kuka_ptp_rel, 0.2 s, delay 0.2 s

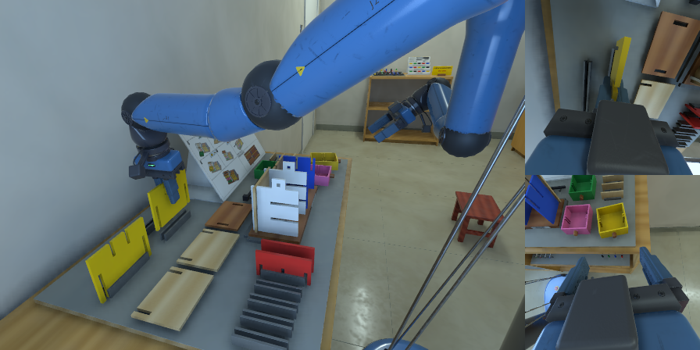R joints 79 -5 112 52 -107 -82, 304 -473 959, 72 26 -64, 34 -94 1, 94. L joints -5 48 40 10 -86 -76, 694 127 924, 2 -17 -98, -99 -16 0, 10. Torso joints 745. Base. Camera 188 583 1267, 43 -80 -42, -89 -46 -4

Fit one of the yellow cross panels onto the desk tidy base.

R: PTP_REL {A1 -0.16, A2 -0.04, A3 0.05, A4 -0.07, A5 0.11, A6 0.09}
L: PTP_REL {A1 -3.23, A2 -3.58, A3 11.51, A4 -0.47, A5 -6.73, A6 4.32}
L: GRIP(0.1)
